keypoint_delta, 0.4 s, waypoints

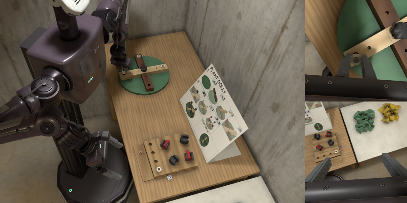R -86 948 485, 65 76 0, 4 -3 -100, 110. L -128 1303 1261, 9 96 28, 95 1 -32, 22. Base. Camera 1393, 3 79 62, 100 -3 0

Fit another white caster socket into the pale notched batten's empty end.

R500500500500500500500500500 L501509503480500508522500494 B500500500
